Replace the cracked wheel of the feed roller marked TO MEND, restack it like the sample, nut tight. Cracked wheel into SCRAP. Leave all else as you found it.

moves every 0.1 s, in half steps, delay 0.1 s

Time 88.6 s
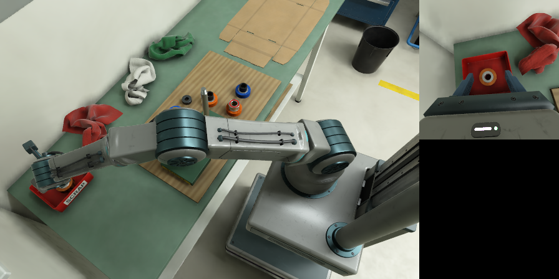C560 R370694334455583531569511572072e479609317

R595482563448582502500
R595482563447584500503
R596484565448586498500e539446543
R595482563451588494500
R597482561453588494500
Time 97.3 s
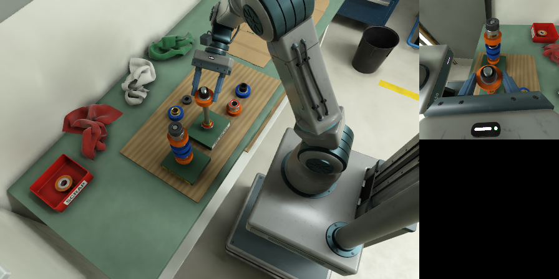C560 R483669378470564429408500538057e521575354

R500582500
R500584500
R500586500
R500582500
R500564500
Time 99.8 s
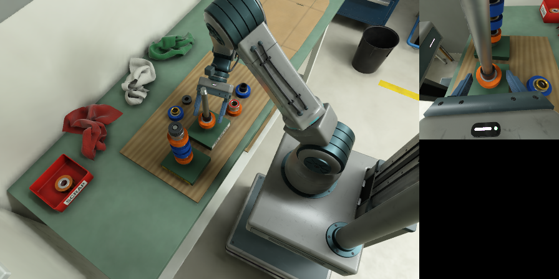C560 R484698382471564429407500538077e505592369

R509480565
R483492553
R450506537502500499500
R422518526
R403524520e458546507
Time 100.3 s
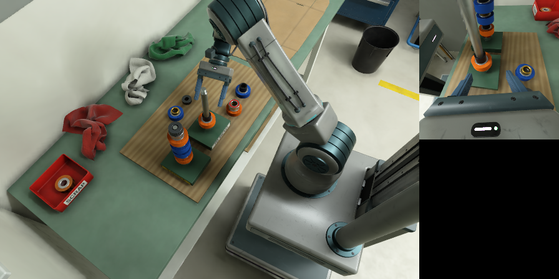C560 R480696395471564429407500538077e503597375

R399526522e456552508
R403526520
R419522517500502500500
R443514512
R466508506
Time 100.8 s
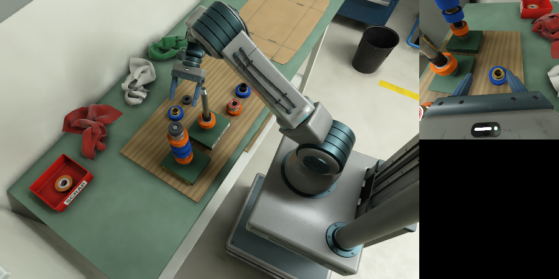C560 R458702400471564429407500538077e494608377

R486504503
hold
hold
R500498500
hold
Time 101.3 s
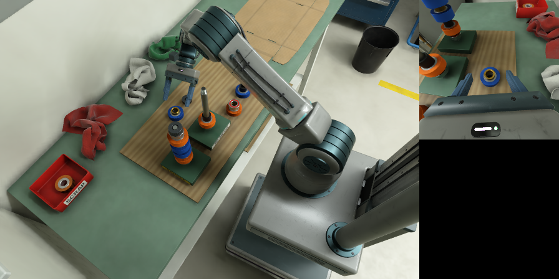C560 R455703400471564429408500538077e494609377

hold
R500500500
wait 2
R498512494
R494524489
R491542482
R490550478
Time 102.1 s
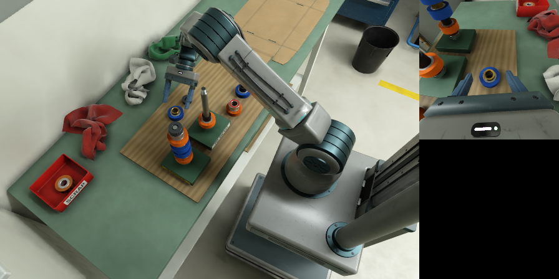C560 R454706399471564429408500538077e493610377

R492548479
R495534487
hold
R500504500
hold
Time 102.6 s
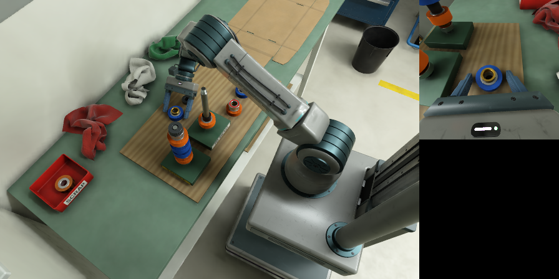C560 R453715396471564429408500538077e491614378

hold
R500500500500500500460
R500500500500500500460
R500500500500500500460
R500500500500500500490
R500494500500500500490
R500482500500500500490
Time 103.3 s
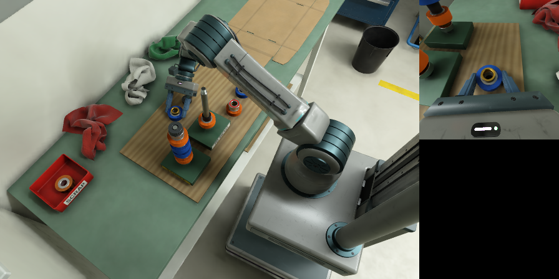C560 R453715396471564429408500538056e491614378

R500458500e505476485
R504432499e513458478
R508410497e522444473
R515396495
R522390490
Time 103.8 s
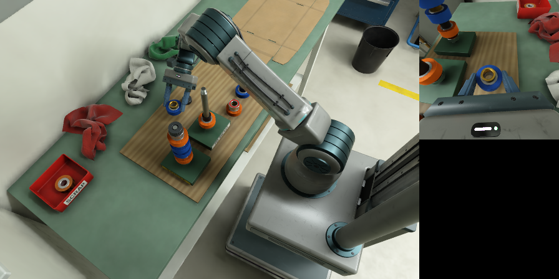C560 R453700395470565430408500539056e495603372

R527390486
R531392487
R532392488
R531392487e546444462
R532392484
